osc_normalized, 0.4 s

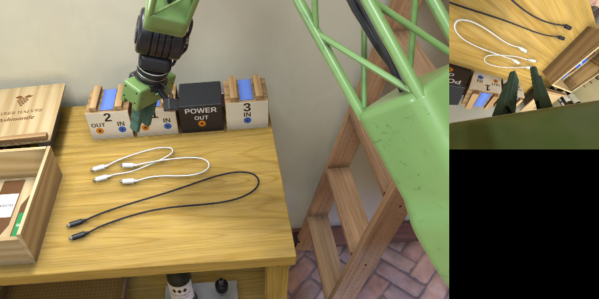R 891 14 1034, 22 25 -94, -22 95 20, 25. Base. Camera 141 390 1697, 57 -47 -68, -67 -74 -5

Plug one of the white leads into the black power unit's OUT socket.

[0.288, 0.088, -0.212, -0.092, -0.268, 0.717, 0.53, 0.000, 0.000, 0.000]
